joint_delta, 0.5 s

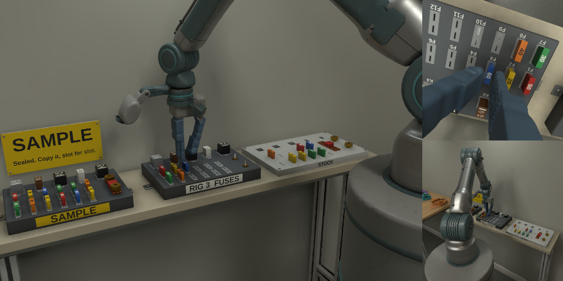R joints -15 46 93 -1 40 27, 607 158 65, 0 -1 -100, 19 98 0, 13. Torso joints 265. Base. Camera -322 745 489, 76 -56 -34, -59 -80 -2

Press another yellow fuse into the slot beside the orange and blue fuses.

R580447606500449420500 B500500500
